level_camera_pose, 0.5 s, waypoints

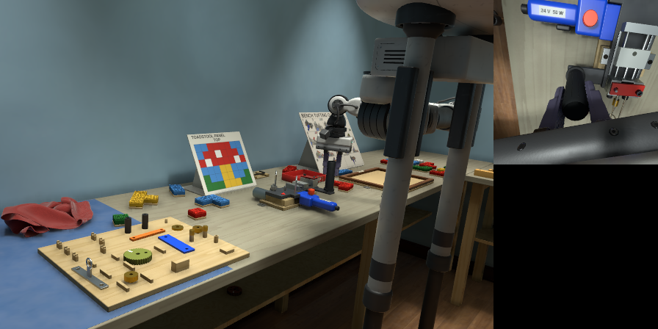R 305 283 1343, 0 100 0, -92 0 39, 28. Base. Camera 397, 1 20 98, 100 -7 0
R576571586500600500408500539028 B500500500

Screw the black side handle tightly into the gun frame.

R576571586500600499491501600000
